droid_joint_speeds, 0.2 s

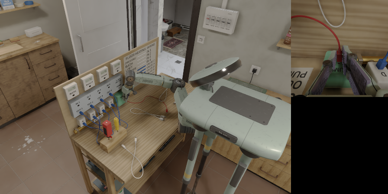R joints 53 95 -76 97 87 -93 43, 798 -41 898, 24 0 -97, -1 100 0, 13. Torso joints 594. Base. Camera -125 860 1919, 49 -62 -62, -78 -63 1

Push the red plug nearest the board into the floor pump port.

[-0.05, 0.00, -0.01, -0.10, -0.02, 0.00, -0.04, 1.00, 0.000, 0.000, 0.000, 0.00]
